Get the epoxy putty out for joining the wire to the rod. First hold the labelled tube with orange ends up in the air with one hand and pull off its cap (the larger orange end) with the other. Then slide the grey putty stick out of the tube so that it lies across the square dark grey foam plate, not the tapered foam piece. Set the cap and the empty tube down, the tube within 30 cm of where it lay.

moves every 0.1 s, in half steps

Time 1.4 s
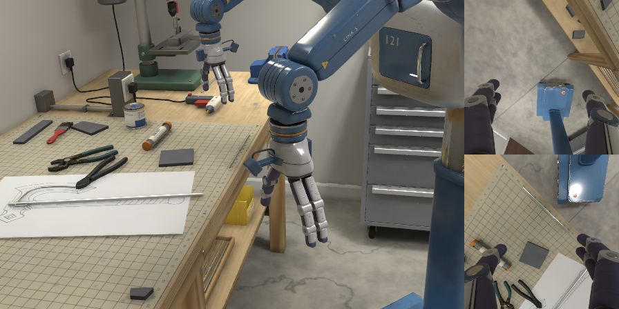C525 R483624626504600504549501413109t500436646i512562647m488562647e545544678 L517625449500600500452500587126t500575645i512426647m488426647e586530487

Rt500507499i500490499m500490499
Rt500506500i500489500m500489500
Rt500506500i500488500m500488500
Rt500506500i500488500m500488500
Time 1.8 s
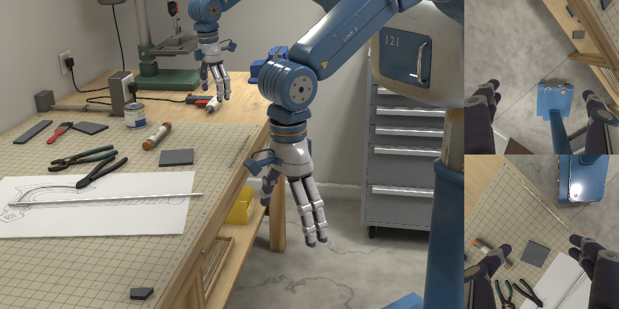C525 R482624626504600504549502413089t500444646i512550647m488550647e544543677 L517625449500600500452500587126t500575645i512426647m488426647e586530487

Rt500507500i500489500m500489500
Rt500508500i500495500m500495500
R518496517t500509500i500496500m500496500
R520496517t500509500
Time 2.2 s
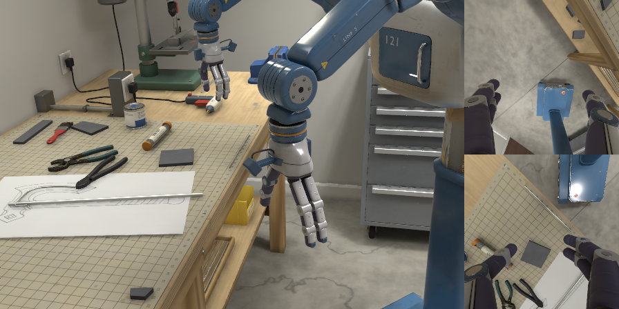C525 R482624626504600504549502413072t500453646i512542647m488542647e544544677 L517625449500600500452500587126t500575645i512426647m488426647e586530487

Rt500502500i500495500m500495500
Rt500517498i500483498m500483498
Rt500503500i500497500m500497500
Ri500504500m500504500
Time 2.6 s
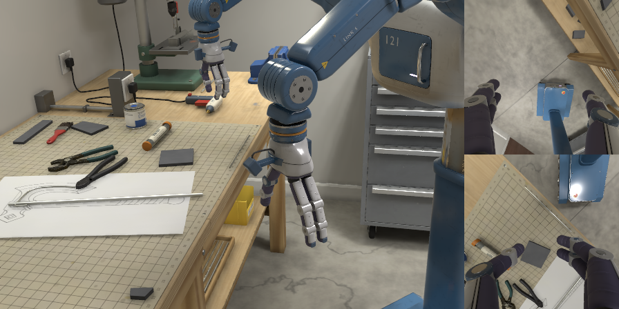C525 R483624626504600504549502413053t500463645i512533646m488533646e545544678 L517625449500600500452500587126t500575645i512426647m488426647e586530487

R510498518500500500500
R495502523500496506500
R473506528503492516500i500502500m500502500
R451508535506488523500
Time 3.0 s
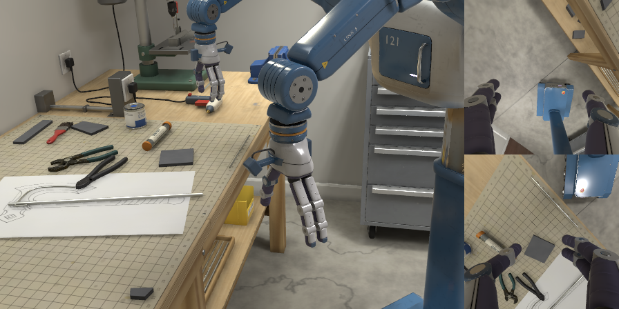C525 R478625628498600505551505414063t500459646i512540646m488540646e544544677 L517625449500600500452500587126t500575645i512426647m488426647e586530487

R427506541508480531500
R406504546511472539500
R389498547515464546500
R378490546521456552500
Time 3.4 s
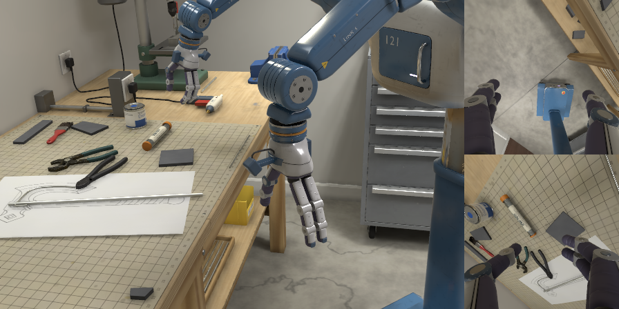C525 R451626636465593510564531430064t500459646i512540646m488540646e541542674 L517625449500600500452500587126t500575645i512426647m488426647e586530487

R373480542526444555500
R377472530533434555500
R385468515538424553500
R399472495545414548500
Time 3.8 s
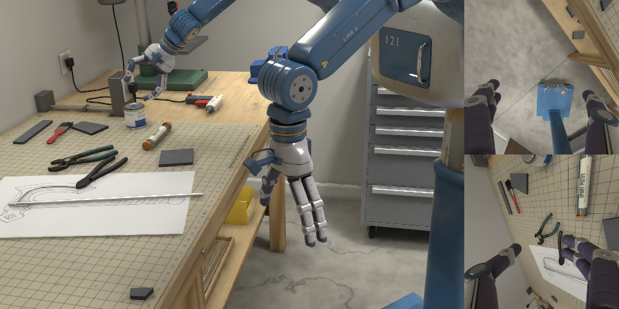C525 R423621639430572503569568477064t500459646i512540646m488540646e536542669 L517625449500600500452500587126t500575645i512426647m488426647e586530487

R419480478552406544500
R446492463559398538500
R476504464567396531500
R501520470578390525500
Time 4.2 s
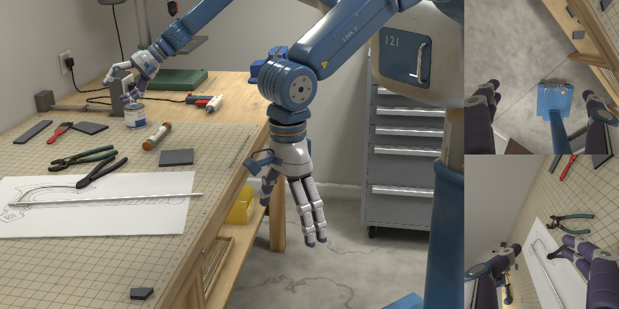C525 R411620630421557478544578545064t500459646i512540646m488540646e530545663 L517625448500600500452500587126t500575645i512426647m488426647e586530487

R524540484585388514500
R546558500585390504500
R563568519583394496500
R572572540577402490500
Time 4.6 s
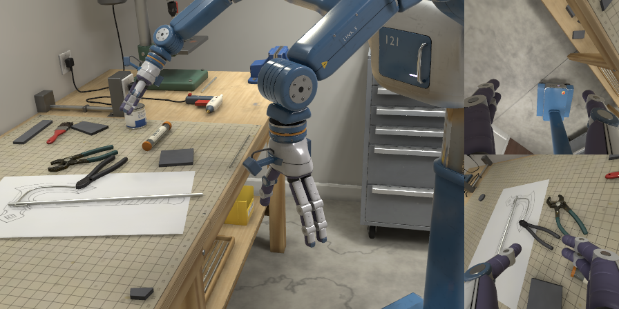C525 R418633627444573461479534592064t500459646i512540646m488540646e525548657 L517625449500600500452500587126t500575645i512426647m488426647e586530487

R580572558572408483500
R576558572567418480500
R558534582563426486500
R540512584556436492500
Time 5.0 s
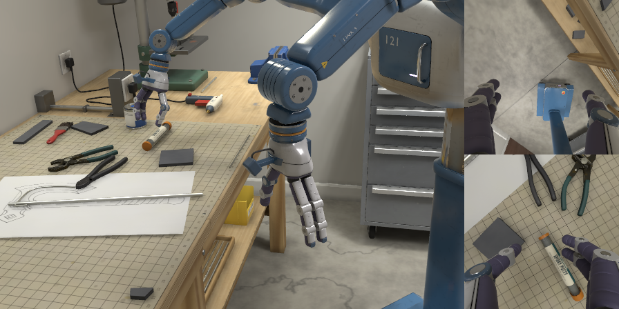C525 R431647640475594477427497568064t500459646i512540646m488540646e521552653 L517625449500600500452500587126t500575645i512426647m488426647e586530487

R530500579548444493500
R524492568542454493500
R521490556534464493500
R519490544525476494500
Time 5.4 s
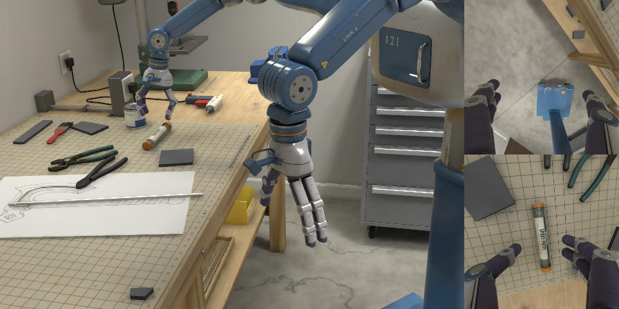C525 R435648655484599500406485532064t500459646i512540646m488540646e521553651 L517625449500600500452500587126t500575645i512426647m488426647e586530487

R516490530515486495500
R516490518
hold
hold
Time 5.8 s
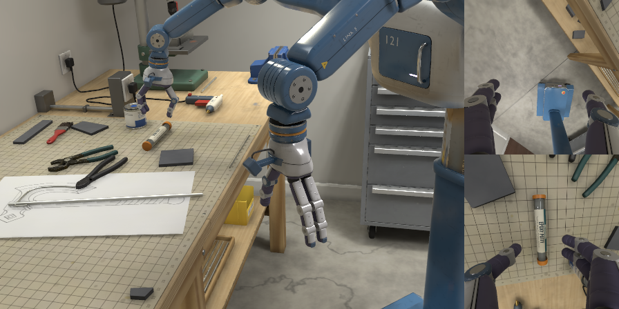C525 R435647658486599503405485527064t500459646i512540646m488540646e520553651 L517625449500600500452500587126t500575645i512426647m488426647e586530487

R513494506
Rt500502500i500498500m500498500
R513508506503502501500t500505500i500495500m500495500
R511526509
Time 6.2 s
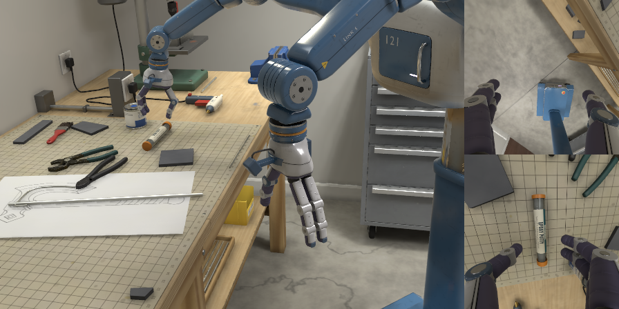C525 R435649658485599504405485527058t500462646i512537646m488537646e520554651 L517625449500600500452500587126t500575645i512426647m488426647e586530487

R510546511t500505500i500495500m500495500
R508558512503502501500t500505500i500495500m500495500
R505558509t500505500i500495500m500495500
R506550506t500505500i500495500m500495500
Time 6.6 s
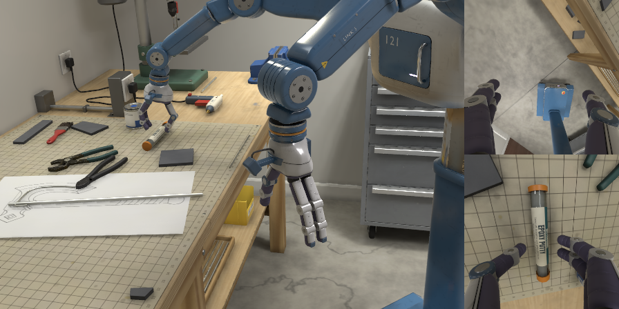C525 R433663659485599505405485528047t500467646i512532646m488532646e516563646 L517625449500600500452500587126t500575645i512426647m488426647e586530487

R508534506t500505500i500495500m500495500
R512516504t500505500i500495500m500495500
R514504504t500506500i500495500m500495500
Rt500506500i500495500m500495500
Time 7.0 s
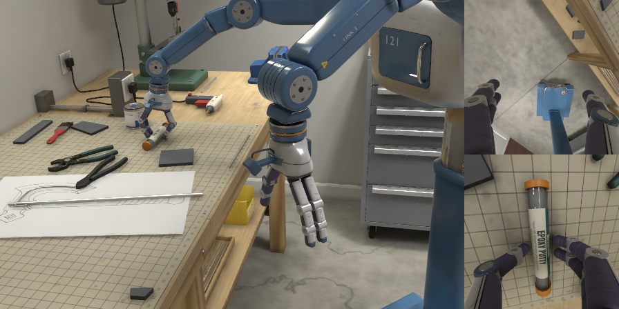C525 R432668659485599505405484527035t500474646i512526646m488526646e515570643 L517625449500600500452500587126t500575645i512426647m488426647e586530487

R516492505t500506500i500495500m500495500
Rt500506500i500495500m500495500
Rt500506500i500495500m500495500
Rt500500499i500495500m500495500
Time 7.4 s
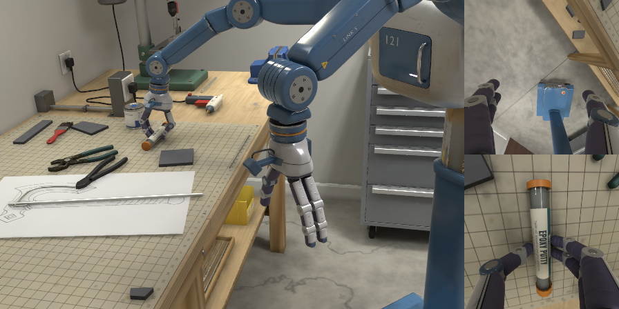C525 R433668659485599505405484527026t500479646i512522647m488522647e515570643 L517625449500600500452500587126t500575645i512426647m488426647e586530487

Rt500502499i500499500m500499500
Rt500513495i500492497m500492497
Rt500524491i500486495m500486495
Rt500528487i500481492m500481492
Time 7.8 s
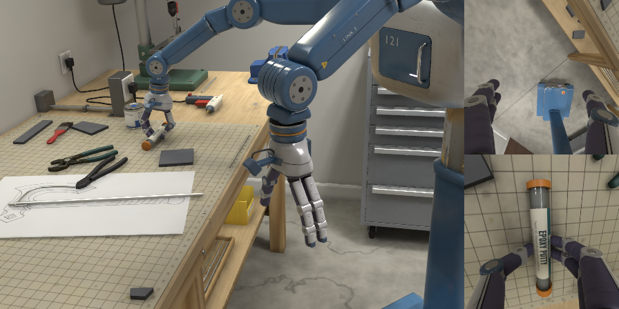C525 R433668659485599505405484527022t500481645i512520646m488520646e515570643 L517625449500600500452500587126t500575645i512426647m488426647e586530487

Ri500480492m500480492
hold
hold
hold
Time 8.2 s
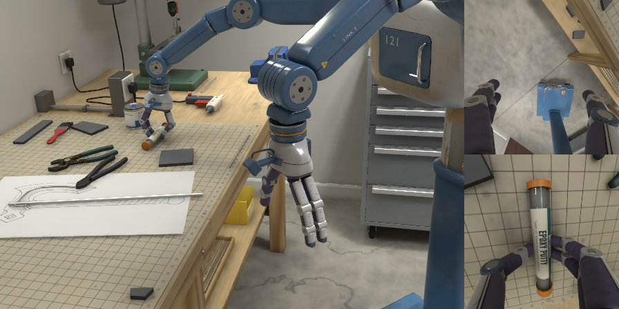C525 R433668659485599505405484527021t500482645i512520646m488520646e515570643 L517625449500600500452500587126t500575645i512426647m488426647e586530487

hold
R516488503
hold
hold
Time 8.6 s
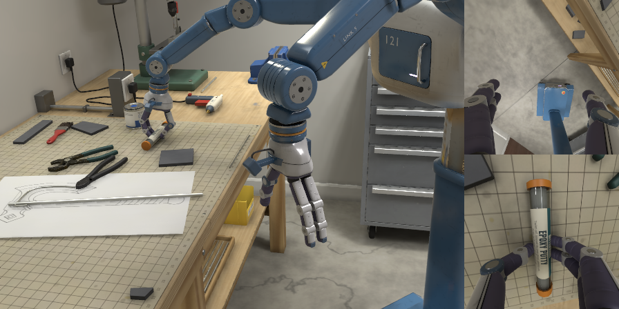C525 R433667659485599505405484527021t500482645i512520646m488520646e515569643 L517625449500600500452500587126t500575645i512426647m488426647e586530487

hold
R515478499502504499500 L504500507501500502500t500492500i500509500m500509500
R513464494501508497500 L500500513502500506500t500488500i500512500m500512500
R511444484499514496500 L495500516505500509500t500489500i500511500m500511500
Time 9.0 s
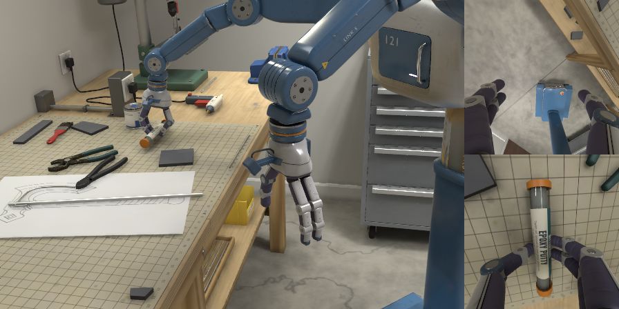C525 R432664658487599505406486530021t500482645i512520646m488520646e515568643 L516625450498600501452498587113t500566646i512436647m488436647e586529487

R510430473496520495500 L492500520506500511500t500491500i500511500m500511500
R507424456493528498500 L488502527509500514500t500493500i500511500m500511500
R502430442491534499500 L482504535510500518500t500494500i500511500m500511500
R502442434489536499500 L478504541513500521500t500494500i500511500m500511500
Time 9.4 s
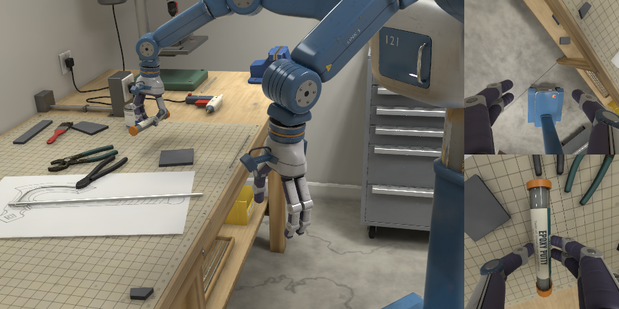C525 R430650646489599501414490549021t500482645i512520646m488520646e515560640 L512626456487599507452487587092t500557646i512448647m488448647e587528488

R502454430487536500500 L474504544514500523500t500494500i500511500m500511500
R501464426488536502500 L473506545514500523500t500493500i500511500m500511500
R505474425487536500500 L473506545514500523500t500492500i500504500m500504500
R507480420485536499500 L471506547514500525500t500491500i500504500m500504500
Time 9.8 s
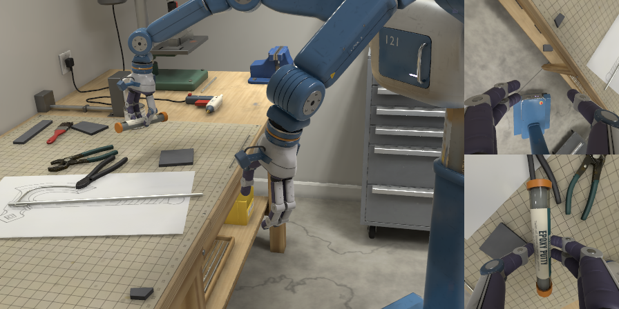C525 R427644629488599495429496570021t500482645i512520646m488520646e514556633 L505628465471594517455471585073t500549646i512458647m488458647e587527490

R512486420485536499500 L473506547514500525500t500491500
R516494421484534497500 L475504546514502523500t500499500i500504500m500504500
R519500422484534495500 L475504546514502523500t500484497i500517497m500517497
R522504419483534493500 L473506547514500523500t500495499i500504499m500504499
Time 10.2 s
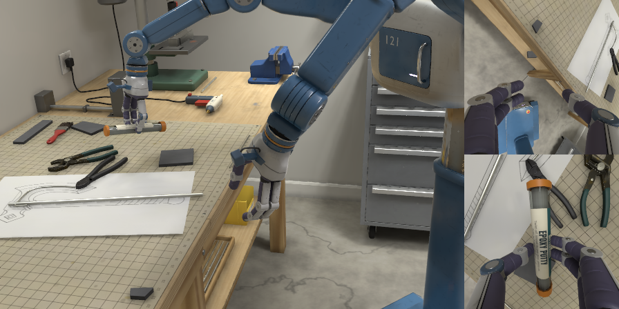C525 R425643610487598486449506586021t500482645i512520646m488520646e513556626 L498629474457586526462457582052t500538645i512468646m488468646e585528492

R528506417483534493500 L471506547516500524500t500478496i500513498m500513498
R530508419482532491500 L473506547516500524500t500505501i500492501m500492501
R535508421484532489500 L475506546514500525500i500492501m500492501
R539512420483532487500 L474506549514500525500
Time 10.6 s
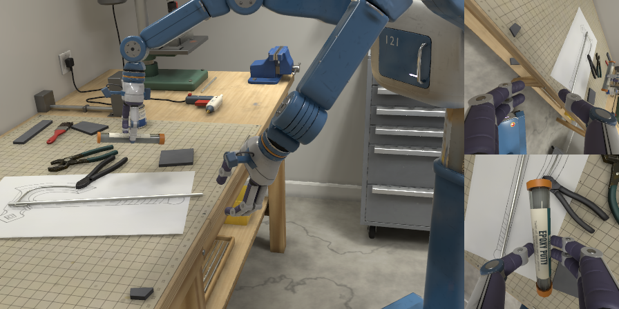C525 R425642591487596477471519594021t500482645i512520646m488520646e513555618 L490631484443575534470443576057t500538645i512464646m488464646e582531494

R540514424484532484500 L476506548514500523500
R543518425484532482500 L474506549514500523500
R549520425484532482500 L472506549514500525500
R552520428486530482500 L473506547514500525500
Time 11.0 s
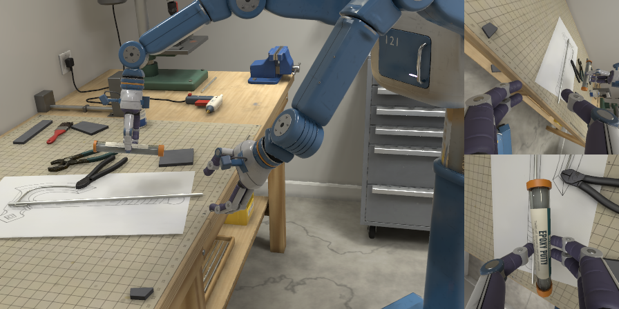C525 R427642574487594468495532595021t500482645i512520646m488520646e513556610 L483632493432561540480432570062t500540646i512461646m488461646e578535496

R554520428487532479500 L476506548514500525500
R559522430486530477500 L476506548514500523500
R560526434486530475500 L475506546514500523500
R563528435486530475500 L476506548514502523500
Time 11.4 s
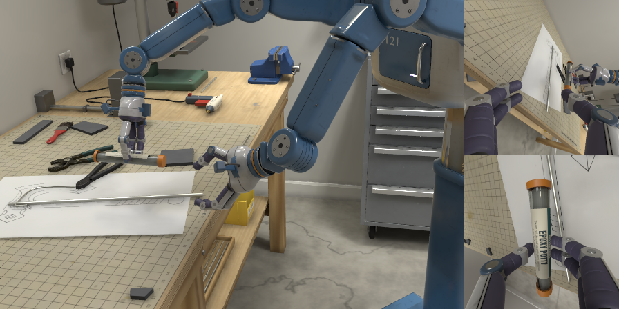C525 R430642556489591460520542589021t500482645i512520646m488520646e514557603 L476634502423545546493423563062t500540646i512461646m488461646e574543499

R565528436487530475500 L475506546514502523500
R564526443489528474500 L480504542513500519500
R565528447489526474500 L483504537512500517500
R565530455492522475500 L486502534509500516500
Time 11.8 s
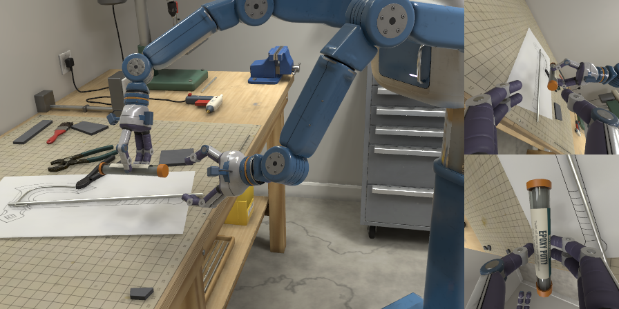C525 R434641543490588453540546579021t500482645i512520646m488520646e515557596 L471635509419532549502418557062t500540646i512461646m488461646e570552502

R561530469493518477500 L488502529509500514500
R558530483496514480500 L493500523508500510500
R554530493499510484500 L496500520504500507500
R552530500499506485500 L499498517504500505500
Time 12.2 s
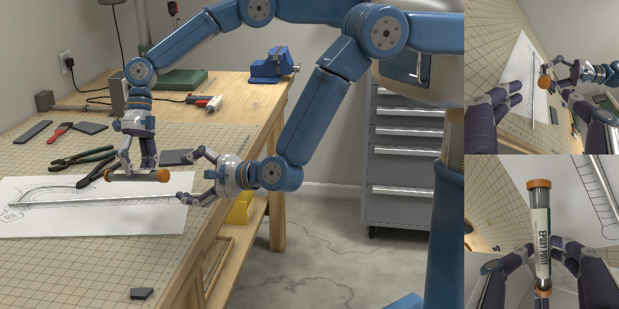C525 R437642534491586449552547571021t500482645i512520646m488520646e516558593 L468636514416523550509416553062t500540646i512461646m488461646e569557503

R550530505499504485500 L501496515504502505500
R547528510
L504498507
L506496506500500500500
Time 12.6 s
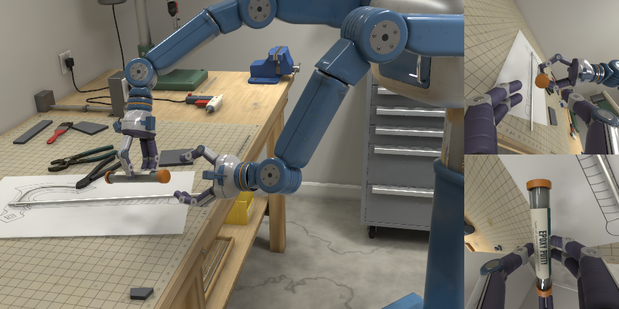C525 R437641533492585448554547570021t500482645i512520646m488520646e517558592 L467636514416521551511415552062t500540646i512461646m488461646e568559503

R545530517 L506496506
L504496507t500495500i500505500m500505500
L496498512
L487498517t500495500i500505500m500505500
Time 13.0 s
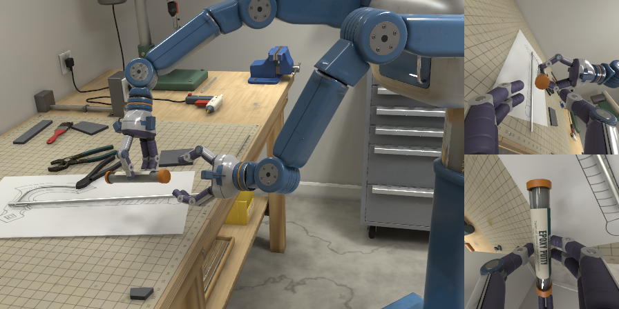C525 R437641533492585448554547570021t500482645i512520646m488520646e516558592 L466636515416521550510415552054t500536646i512465647m488465647e568560504

L476500525501502502500t500495500i500505500m500505500
L473500528t500495500i500505500m500505500
L477500526t500495500i500505500m500505500
L482500523502502499500t500494500i500505500m500505500
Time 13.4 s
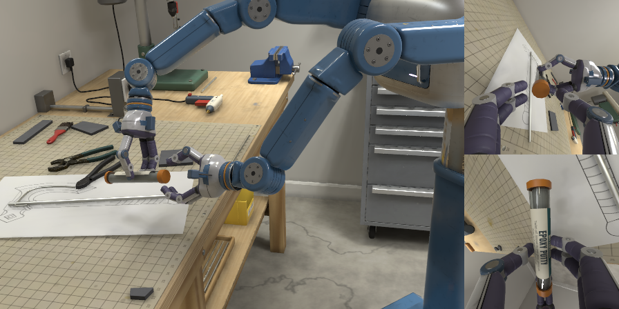C525 R437641533492585448554548570021t500482645i512520646m488520646e517558592 L459637519417520551511415552044t500531646i512470647m488470647e567565505

L491498518t500494500i500505500m500505500
L498498513t500494500i500505500m500505500
Lt500494500i500505500m500505500
Lt500494500i500505500m500505500
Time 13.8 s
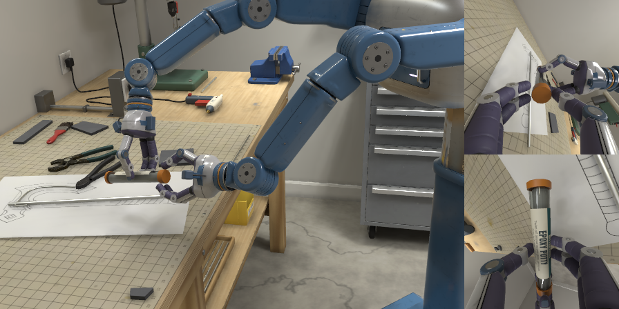C525 R437641533492585448554547570021t500482645i512520646m488520646e517558592 L456638520417520552511415552032t500524646i512475647m488475647e567569506

Lt500494500i500505500m500505500
L511494509t500494500i500505500m500505500
Lt500499500i500505500m500501500
Lt500498499i500501500m500501500
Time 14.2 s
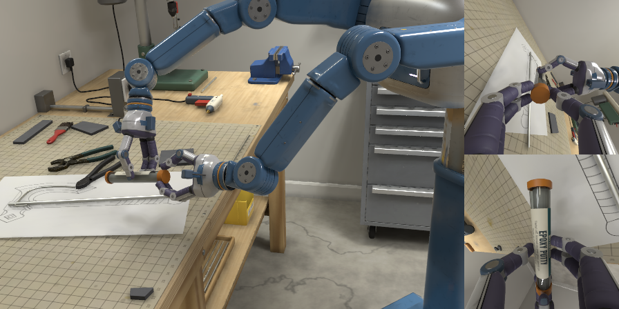C525 R437642533492585448554547570021t500482645i512520646m488520646e516558592 L456638520417520551512415552025t500521646i512480647m488478647e567568506

Lt500486495i500509497m500510497
Lt500474488i500517493m500519493
Lt500468482i500524489m500525489
Lt500470483m500525489
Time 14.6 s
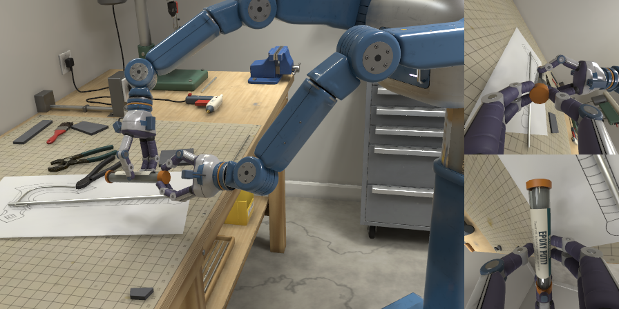C525 R437642533492585448554547570021t500482645i512520646m488520646e516558592 L456638520417520551511415552021t500517645i512481646m488479646e567568506

R545530517 Lt500470484i500524490m500526489
Lm500525490
hold
L515494506
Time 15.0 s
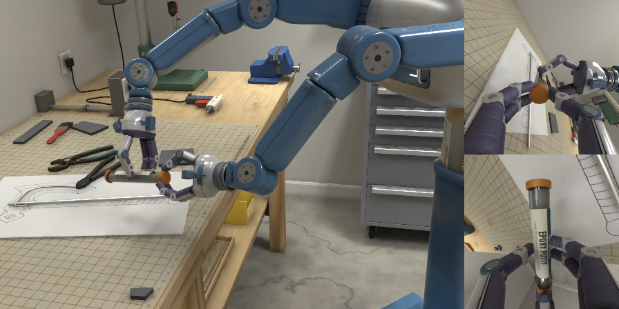C525 R437642533492585449554547570021t500482645i512520646m488520646e517558592 L456638520417520551511415552020t500517645i512481646m488479647e567569506

L518492503
L523490499
L528490497
L532490494
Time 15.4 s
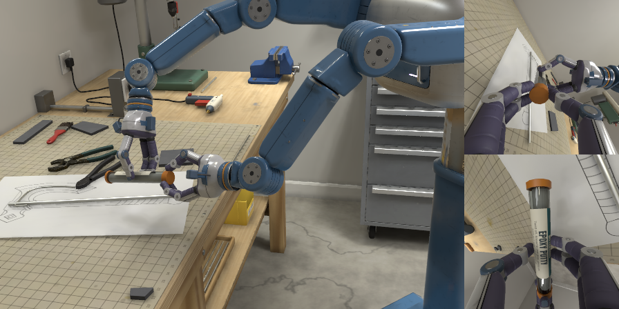C525 R437642533492585449554547570021t500482645i512520646m488520646e517558592 L459637519417520551511415552020t500517645i512481646m488479647e567566505

R544530519 L530490494
R537534528505498490500 L533490491
R530536539508496491500 L536488488500500500500
R533536555511488496500 L535490491
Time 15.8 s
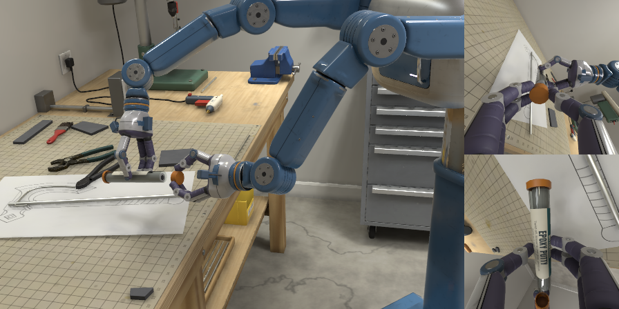C525 R435643536492586450551546572021t500482645i512520646m488520646e516562593 L465636515416520551511415552020t500517645i512481646m488479647e568561504

R536536566515480501500 L531490492
R543534572518476503500 L527490493
R546534575520472504500 L520490498
R548530575522470503500 L513494502
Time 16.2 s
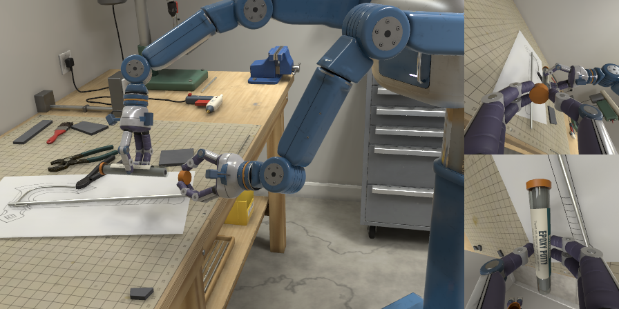C525 R434644548492591459532541585021t500482645i512520646m488520646e515559597 L469635513416520551511415552020t500517645i512481646m488479647e569557502

R548530575522468503500
R548528575521468501500
R546528571520468502500
R546524569520468502500
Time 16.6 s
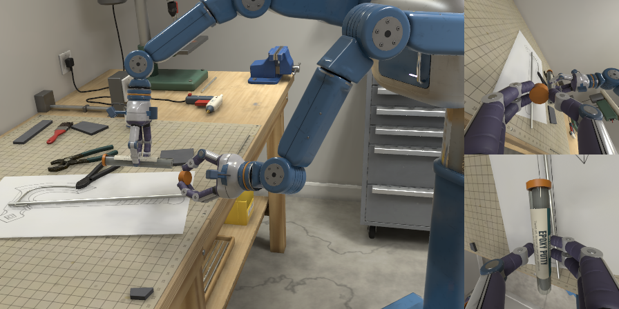C525 R435645562491595470507531595021t500482645i512520646m488520646e515554602 L469635513416520551511415552020t500517645i512481646m488479647e569557502

R543520566519466500500
R540514563519466500500
R538512563519466500500
R537510562517466501500
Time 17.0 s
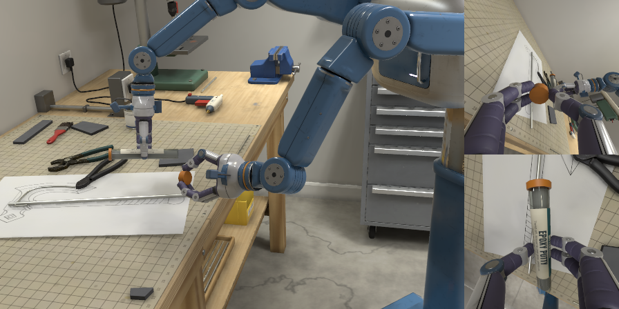C525 R437645573493598480482519596021t500482645i512520646m488520646e515550606 L469635513416520551511415552020t500517645i512481646m488479647e569557502

R535508560517466501500
R531506557517466501500
R529504556515466501500
R527502556515464501500
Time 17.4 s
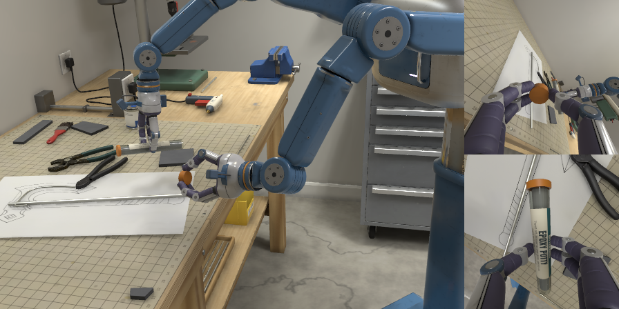C525 R440645584494599488457508590021t500482645i512520646m488520646e516546611 L469635513416520551511415552020t500517645i512481646m488479647e569557502

R524502555515466501500
R524506555513464502500
R522506554513464502500
R520508554512466504500
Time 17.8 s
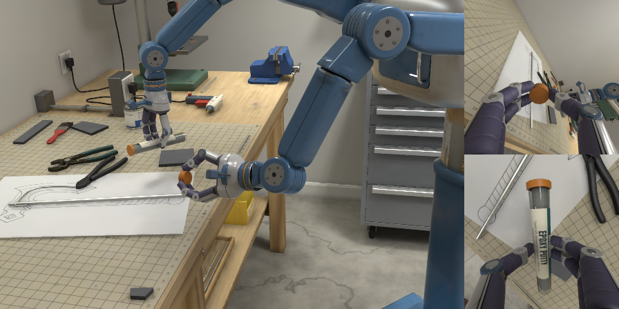C525 R443647595495600496434500575021t500482645i512520646m488520646e516543616 L469635513416520551511415552020t500517645i512481646m488479647e569557502

R519510553510466505500
R519516553510466505500
R517520553508464506500
R517526547506468506500
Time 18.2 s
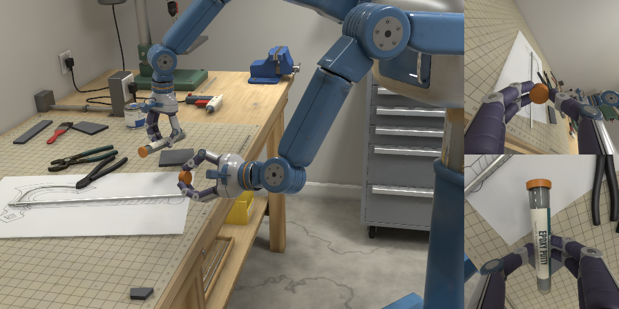C525 R445651603492600499419494558021t500482645i512520646m488520646e517542623 L469635513416520551511415552020t500517645i512481646m488479647e569557502

R518530542504472505500
R518530534502480506500
R516526529500486506500
R514520523500490506500
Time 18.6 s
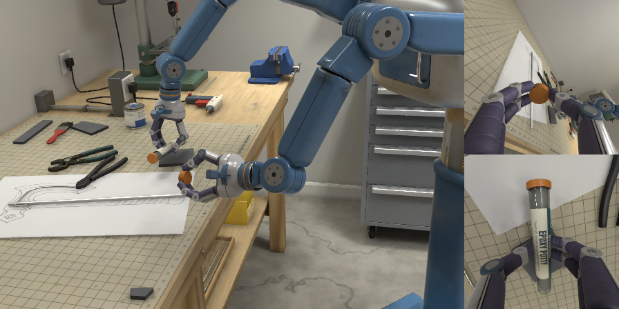C525 R448659610487599497410489542021t500482645i512520646m488520646e517544629 L469635513416520551511415552020t500517645i512481646m488479647e569557502

R512510517499494504500
R510502511501498502500
hold
hold
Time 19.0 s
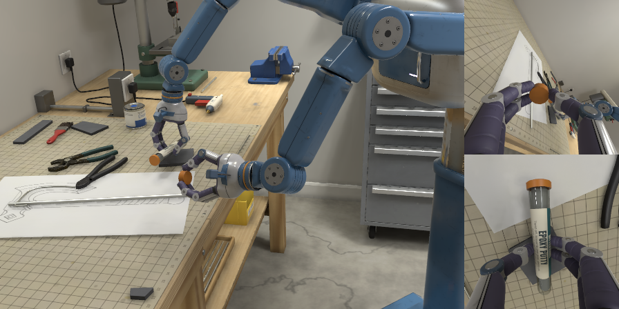C525 R448660610486599496409488540021t500482645i512520646m488520646e517545631 L469635513416520551511415552020t500517645i512481646m488479647e569557502

hold
hold
hold
L508494506
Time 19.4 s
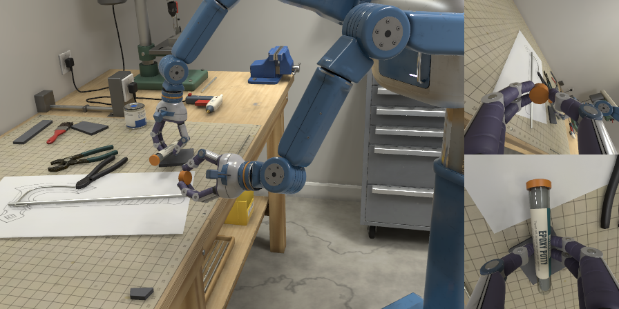C525 R448660610486599496409488540021t500482645i512520646m488520646e517545631 L469635513416520551511415552020t500517645i512481646m488479647e569557502

L509494508
hold
hold
hold
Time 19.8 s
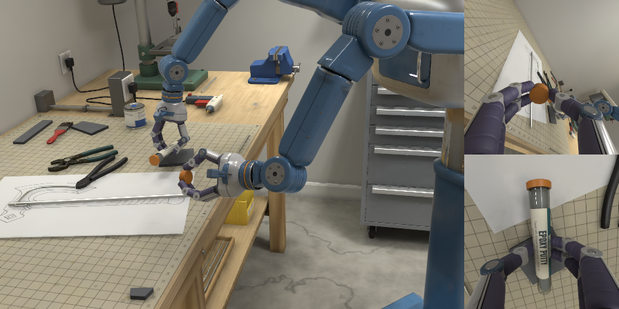C525 R448660610486599496409488540021t500482645i512520646m488520646e517545631 L469635513416520551511415552020t500517645i512481646m488479647e569557502

R510492511497502503500
R511488513489502506500
R512486517484500508500
R511482522478500509500
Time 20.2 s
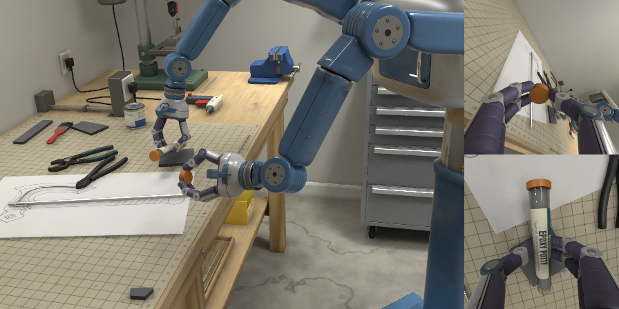C525 R448659611482597487409488541021t500482645i512520646m488520646e518544637 L469635513416520551511415552020t500517645i512481646m488479647e569557502

R514478525474502511500
R516474524470502512500
R518474523475500513500
R520476523478498511500
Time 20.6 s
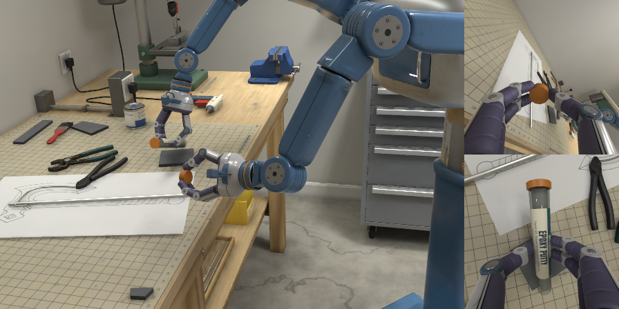C525 R449656613474592469410489543021t500482645i512520646m488520646e524546654 L469635513416520551511415552020t500517645i512481646m488479647e569557502

R520478521484498508500
R518480517487498506500
R520482515491498505500
R520484515495498504500
